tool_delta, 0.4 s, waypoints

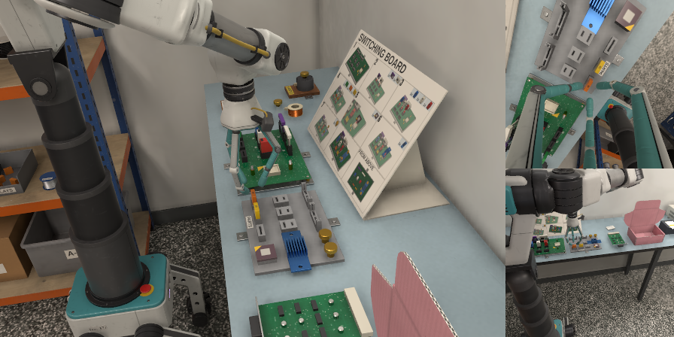R -57 559 827, 0 100 0, -99 0 -13, 32, tips 0 -23 199, 19 11 199, -19 11 199. Base. Camera 616, -5 53 84, 100 9 0

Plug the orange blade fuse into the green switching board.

R501500524500500498499t500501500i499499500m502499500 B500500500
